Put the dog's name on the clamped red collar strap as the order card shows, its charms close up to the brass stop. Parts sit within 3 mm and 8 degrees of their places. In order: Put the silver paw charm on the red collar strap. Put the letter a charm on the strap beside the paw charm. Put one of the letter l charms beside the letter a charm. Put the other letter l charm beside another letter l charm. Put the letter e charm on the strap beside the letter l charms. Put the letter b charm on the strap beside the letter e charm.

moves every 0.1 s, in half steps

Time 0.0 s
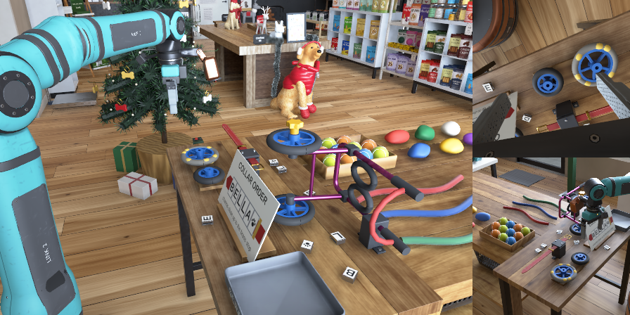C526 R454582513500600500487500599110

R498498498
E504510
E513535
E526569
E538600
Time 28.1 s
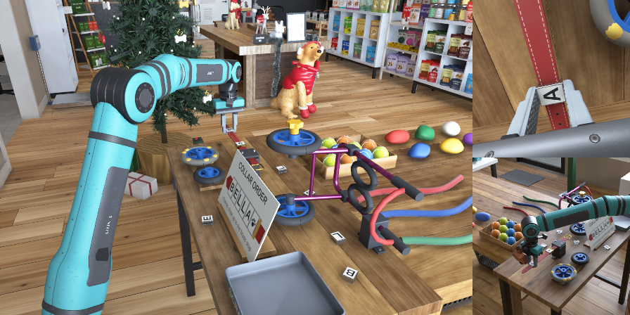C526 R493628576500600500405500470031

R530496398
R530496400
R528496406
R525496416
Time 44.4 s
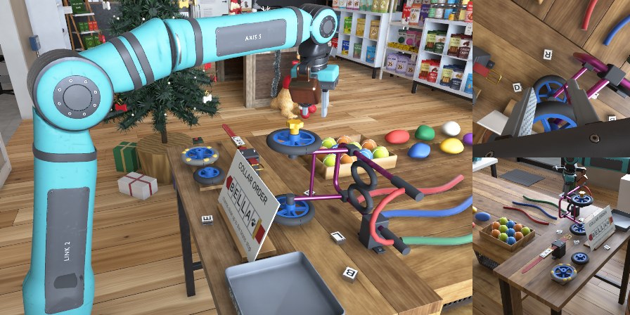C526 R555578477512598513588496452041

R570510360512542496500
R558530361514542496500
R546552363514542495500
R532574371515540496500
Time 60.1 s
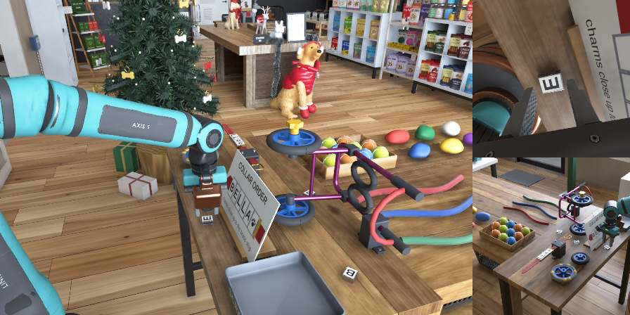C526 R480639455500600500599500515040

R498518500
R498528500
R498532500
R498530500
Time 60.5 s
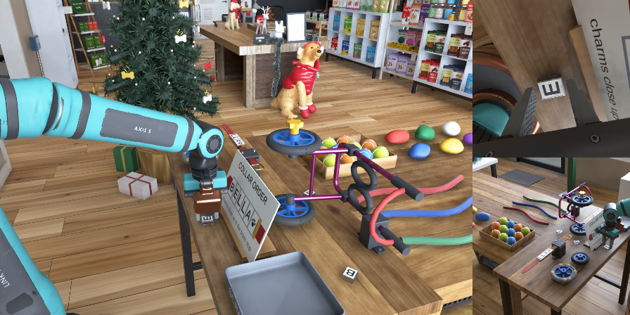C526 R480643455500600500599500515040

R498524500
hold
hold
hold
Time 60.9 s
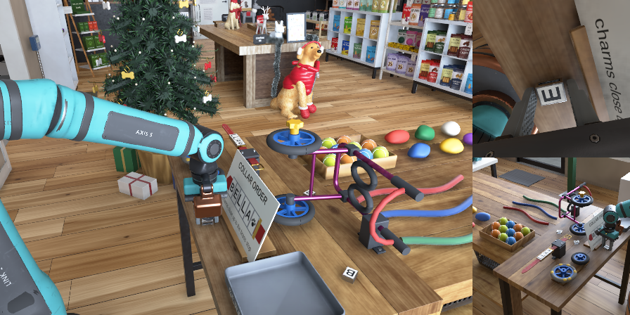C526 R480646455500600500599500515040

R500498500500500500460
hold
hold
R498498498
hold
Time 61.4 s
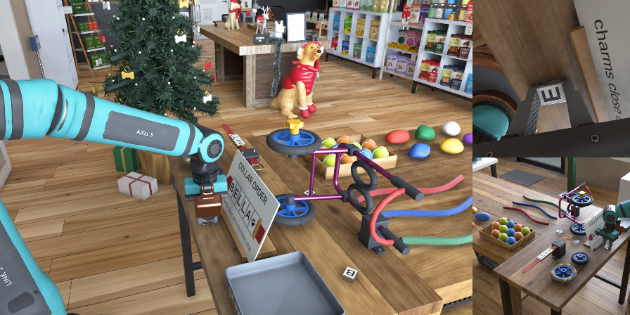C526 R480646455500600500599500515032

hold
R498476502
R495450507500496500500
R486420526500484500500
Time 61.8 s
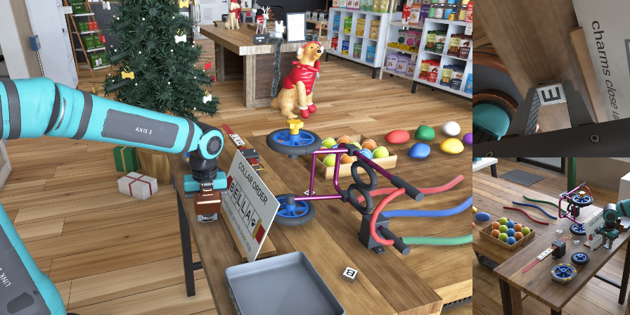C526 R480643455500600500599500516032

R477400545500468500500
R467392571500452500500
R463394592500440500500
R465406613500428500500
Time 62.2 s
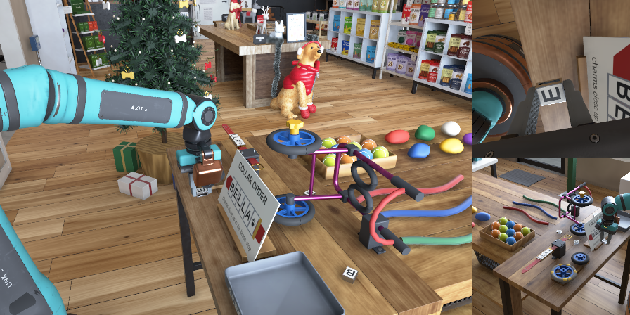C526 R476627466500600499592500539032

R471422628502420501500
R479438639502416501500
R486452645502414501500
R492462647502412501500
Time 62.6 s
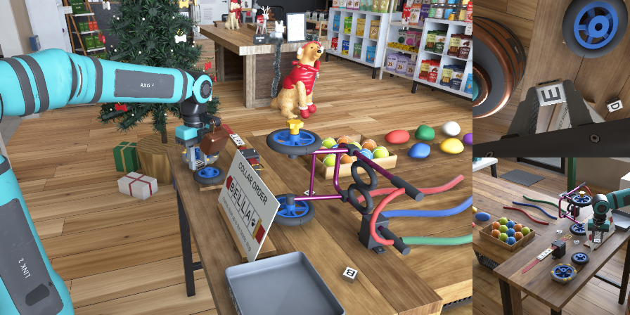C526 R473617487500600499566500575032

R495470648501412499500
R499474648502410499500
R501476649502410499500
R505480647503410501500
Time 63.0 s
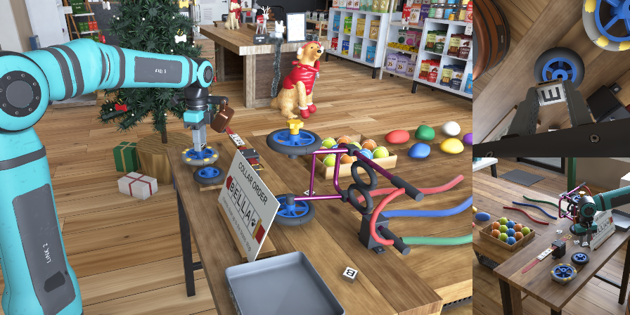C526 R473613510501600500525500597032

R507482649503412501500
R509484647502412500500
R510486648502412500500
R509488647500412500500
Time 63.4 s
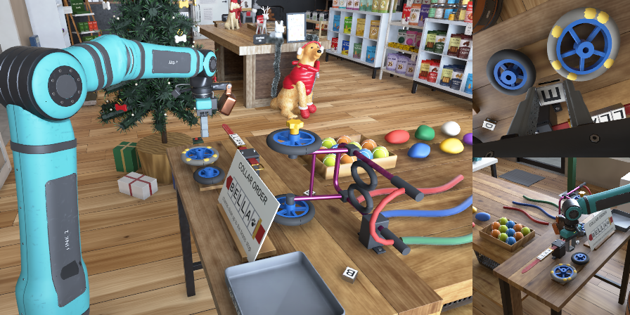C526 R474611532500600500478500598032

R510488648502412500500
R512490645500412500500
R513492644502410501500
R513494643502410501500
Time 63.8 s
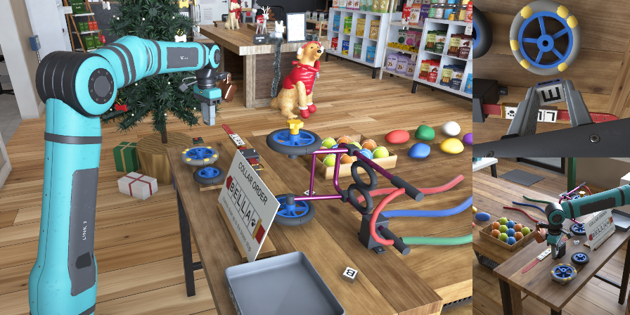C526 R476610555500600500436500577032

R513496641502410501500
R513498641503412500500
R513500640502412499500
R515508636502412499500
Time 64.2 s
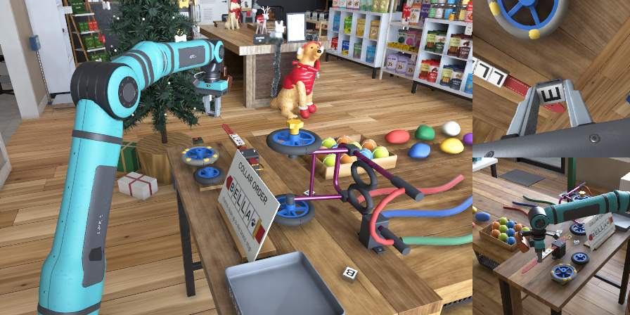C526 R478610577500600500408500540032

R518516630502410499500
R523534617500412500500
R526550603500414500500
R527566582500424500500
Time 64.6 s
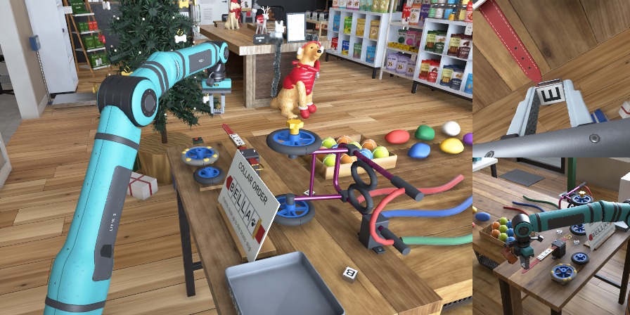C526 R482616595500600500400500494032

R524574560500436500500
R518570534500456500500
R511558516500474500500
R505538505
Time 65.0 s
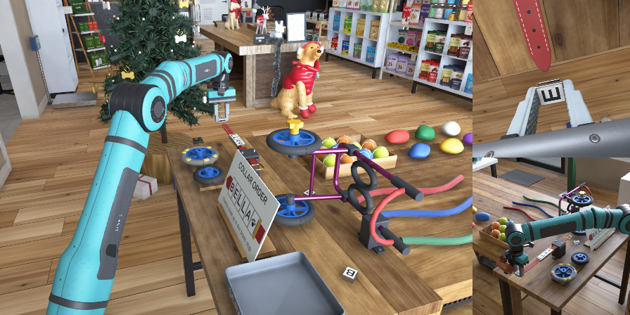C526 R485627601500600500404500471032

hold
hold
R499498497
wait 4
R499494497
hold
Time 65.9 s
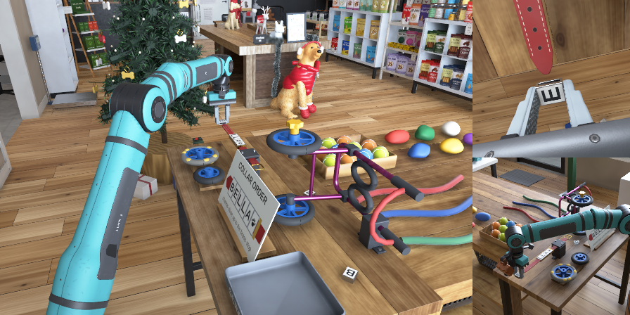C526 R485628601500600500405500470032

hold
R497496495
R499496491
R500496487
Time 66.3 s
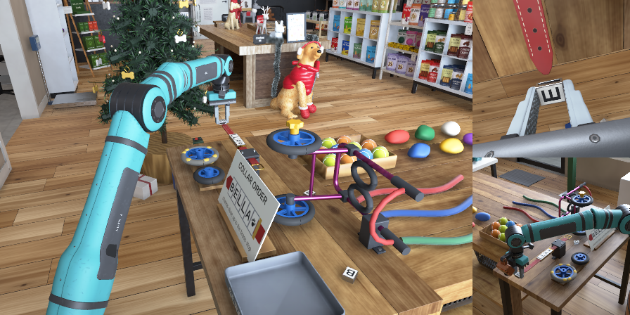C526 R485628601500600500405500470032

R502496486
R503498484
R503498484
R503498484
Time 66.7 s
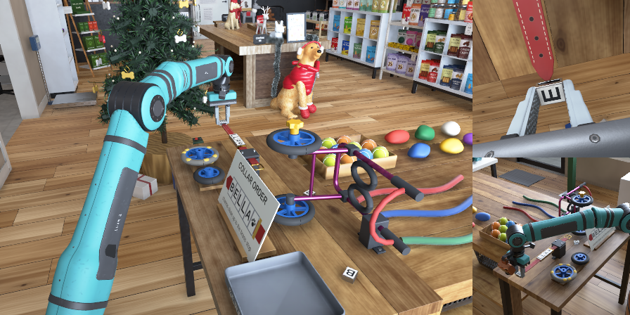C526 R486628599500600500405500470032

R503496484
R502496486
hold
hold
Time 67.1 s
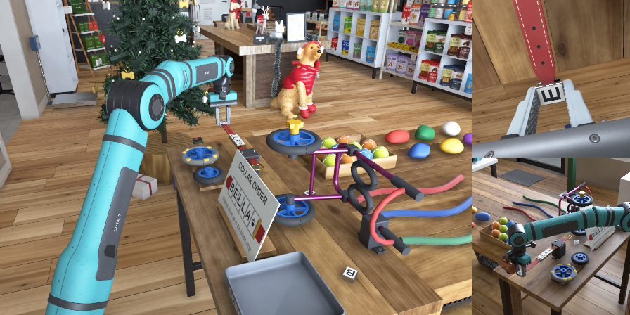C526 R486628597500600500405500470032

hold
hold
R501496490
R504496480
R510496463
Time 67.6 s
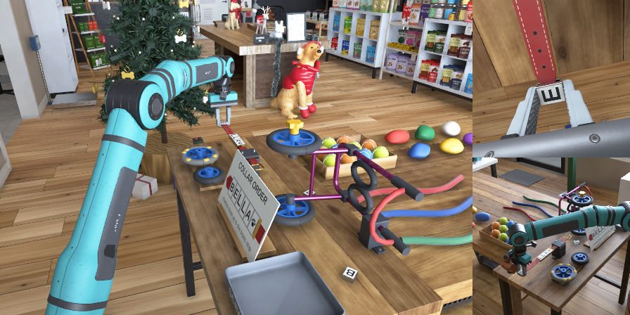C526 R487628596500600500405500470032

R515494448
R518496437
R521494429
R522496425
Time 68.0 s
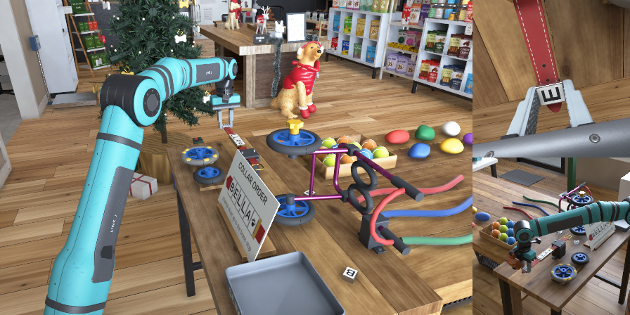C526 R490628587500600500405500470032

R522496423
R523496421
R521496423
R519496433
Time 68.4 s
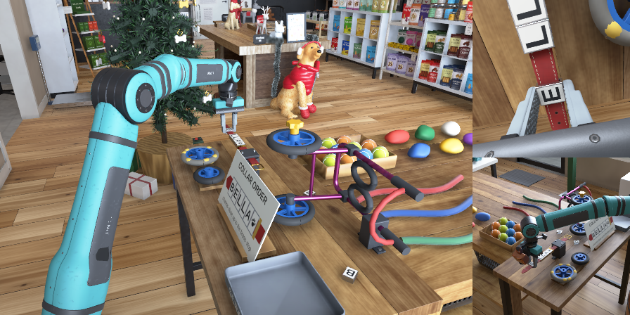C526 R493628575500600500405500470032

R516494442
R512496456
R508496467
R505496477
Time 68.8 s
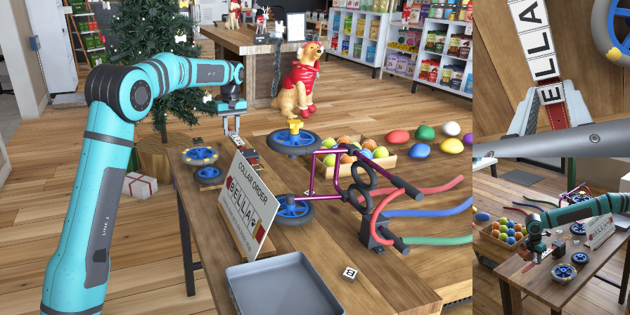C526 R495628569500600500405500470032

R504496482
hold
hold
hold
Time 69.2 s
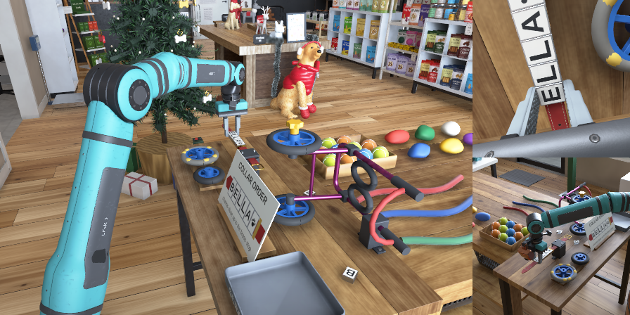C526 R496628567500600500405500470032

R499496496501500498516
hold
hold
hold
R499494497
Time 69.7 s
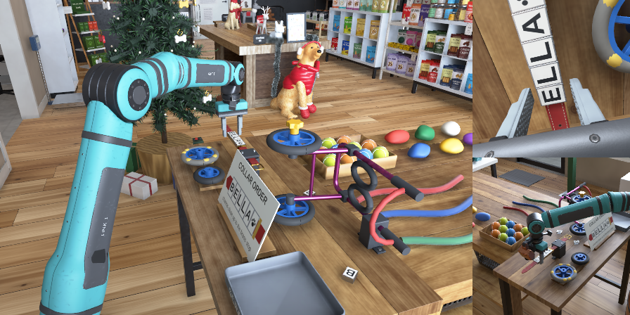C526 R496628567500600500405500470048

R499478497
R499458491500502500500
R500434475500508500500
R501416450501516498500
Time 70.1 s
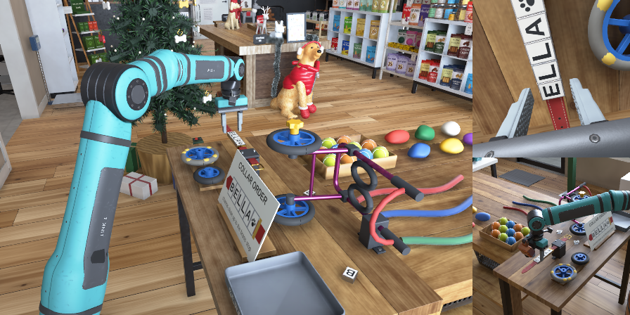C526 R496622565500600500404500472048

R501408421501526496500
R503406397502536494492
R502412377502542492500
R504420366502546492500
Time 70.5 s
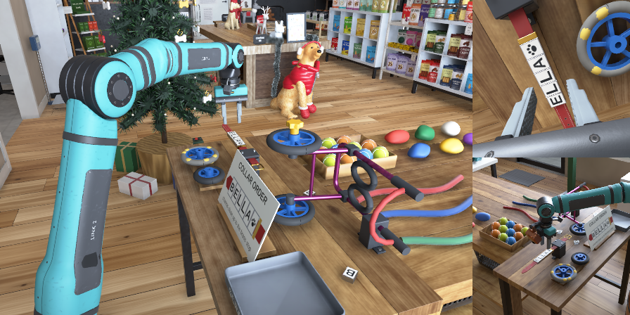C526 R497609550503600501401503489040

R506432357503548492500
R506442354503550492500
R506452352504552492500
R508460349504554492500
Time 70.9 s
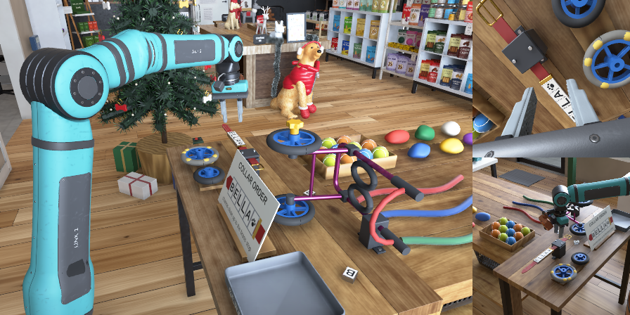C526 R498600529507600501402507516040

R508466350503554492500
R509468349504552491500
R511472350506552492500
R513474349506552492500
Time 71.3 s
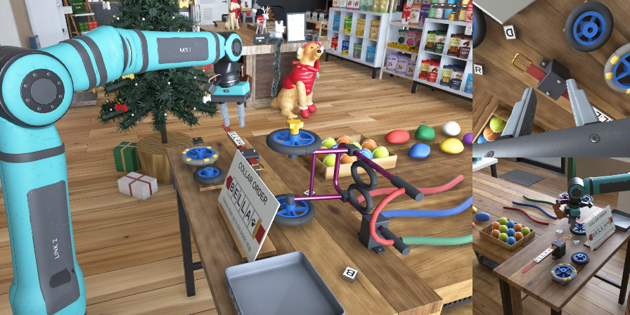C526 R500596506512599501410510543040

R513476348508552492500
R513478351507552492500
R515480352506552491500
R519482354507552493500
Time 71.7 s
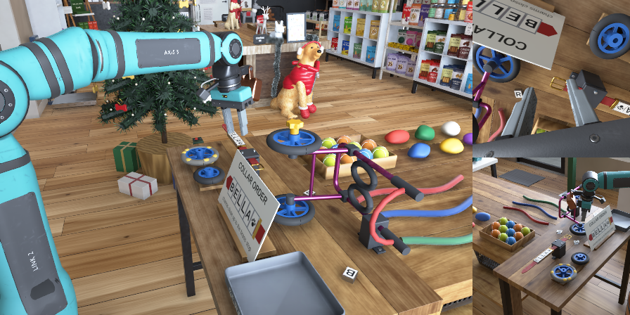C526 R502593484516599502426511566040

R522484357509552492500
R526486359509552492500
R530490360510552492500
R535492362509552492500
